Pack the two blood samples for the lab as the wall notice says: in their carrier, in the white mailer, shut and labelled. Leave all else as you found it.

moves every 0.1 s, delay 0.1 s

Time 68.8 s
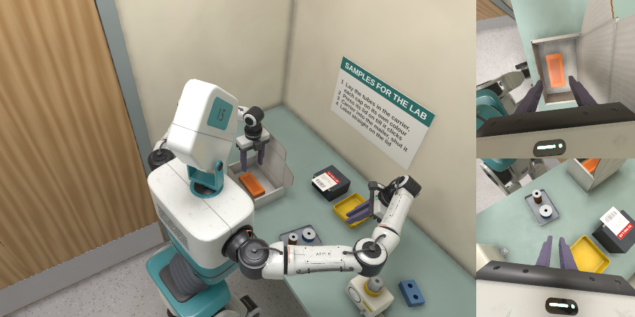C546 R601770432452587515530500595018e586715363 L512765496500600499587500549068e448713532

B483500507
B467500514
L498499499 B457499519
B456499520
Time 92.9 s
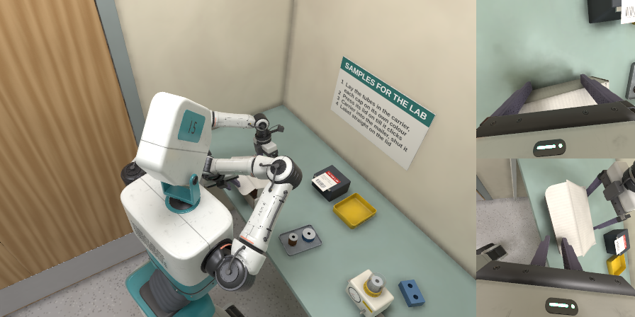C546 R493771474533586539592461507030e531684413 L535792511520596481545474415128e449713508

R495499497494494507500
R493499496492492510500
R492500495491491511486
R492500496490490511482
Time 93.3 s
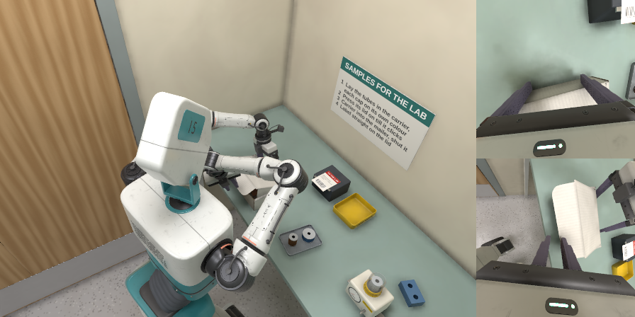C546 R491771473519593533594474520017e539688410 L535792511520596481545474415128e449713508

R493501497490490511500
R496503498490491512500
R499505499490490512500
R501506500490490511491
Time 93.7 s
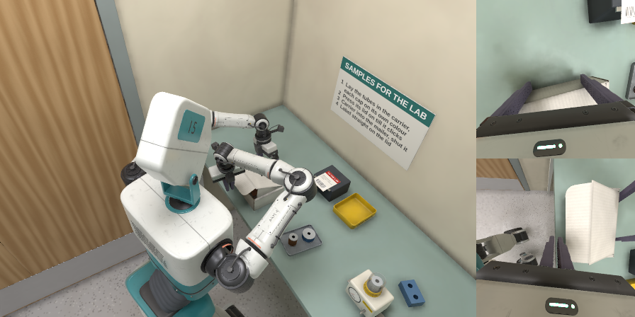C546 R488771472501598521593491535009e544694409 L535792511520596481545474415128e449713508

R501506500490491510500
R501506500491492509500
R502504501494493507500
R504503502497496505500
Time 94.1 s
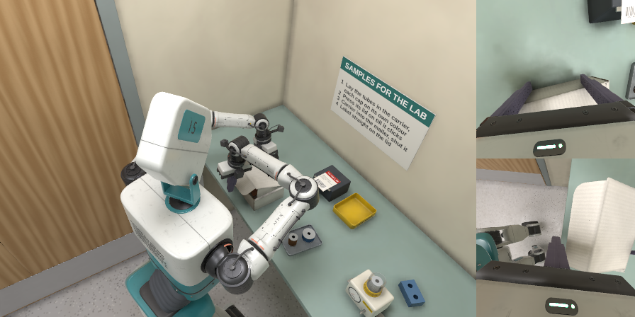C546 R489774472483598506587512547000e547703409 L535792511520596481545474415128e449713508

R507503503498498502500
R509505505
R507507505500500499500
R507508504501501498500
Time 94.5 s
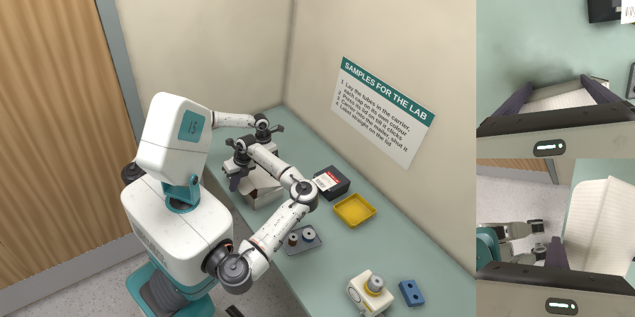C546 R492776473479598502585518550000e548707410 L535792511520596481545474415128e449713508

R507507504502501497500
R508506505502500497500
R510504506502500496500
R511503506503501496500
